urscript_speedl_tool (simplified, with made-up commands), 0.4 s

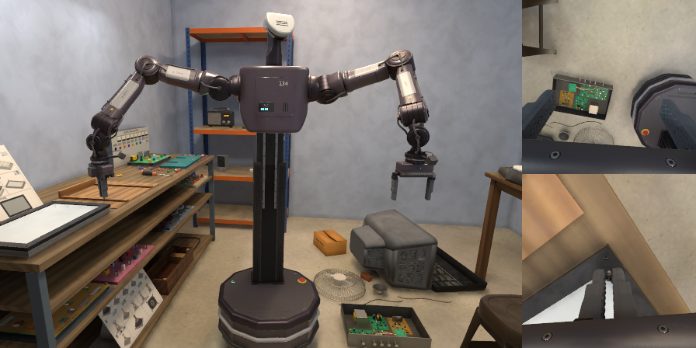R -625 377 1248, 0 100 0, 79 0 -61, 7. L 525 327 1087, 0 100 0, -100 0 -4, 110. Base. Camera 1223, 0 23 97, 100 -1 0

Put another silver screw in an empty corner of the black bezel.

right: speedl(in_tool([0.011, -0.010, 0.008, 0.00, 0.00, -0.04]), a=5)
right: rq_move(254)
left: speedl(in_tool([-0.001, 0.004, -0.002, 0.00, 0.00, 0.00]), a=5)
left: rq_move(0)
set_base([0.001, 0.002, 0.006])
